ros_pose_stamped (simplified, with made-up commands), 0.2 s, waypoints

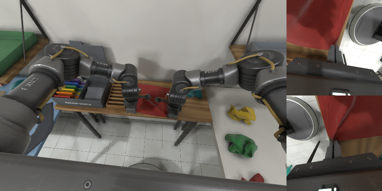R 470 -113 13, 5 0 -100, 100 0 5, 2. L 474 100 22, 4 -1 -100, -100 0 -4, 2. Base. Head 6 54. Camera 122 7 680, 58 6 -81, 10 -99 0
right_pose: {position: {x: 0.4695, y: -0.1133, z: 0.0135}, orientation: {x: 0.708, y: 0.706, z: 0.016, w: 0.019}}
right_gripper: {position: 0.0024}
left_pose: {position: {x: 0.4737, y: 0.0995, z: 0.0215}, orientation: {x: -0.706, y: 0.708, z: -0.016, w: 0.012}}
left_gripper: {position: 0.0018}
base: {forward: 0.0000, left: 0.0000, turn_left: 0.000}
head: {pan: 0.100, tilt: 0.951}

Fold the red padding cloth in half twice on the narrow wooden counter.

right_pose: {position: {x: 0.4707, y: -0.1132, z: 0.0133}, orientation: {x: 0.708, y: 0.706, z: 0.015, w: 0.017}}
right_gripper: {position: 0.0000}
left_pose: {position: {x: 0.4749, y: 0.0997, z: 0.0224}, orientation: {x: -0.706, y: 0.708, z: -0.015, w: 0.011}}
left_gripper: {position: 0.0000}
base: {forward: -0.0001, left: 0.0000, turn_left: 0.000}
